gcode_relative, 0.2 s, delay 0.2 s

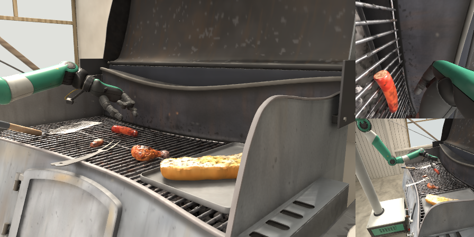R 742 -72 183, 6 -80 -59, 100 6 2, 34, tips 21 20 153, 21 95 155, 8 54 93. Camera -8 -1042 396, 71 67 -19, 69 -73 0

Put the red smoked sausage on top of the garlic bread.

G91 G1 X1.9 Y7.5 Z-3.2 A0.1 B-0.3 C-0.5 S33.3
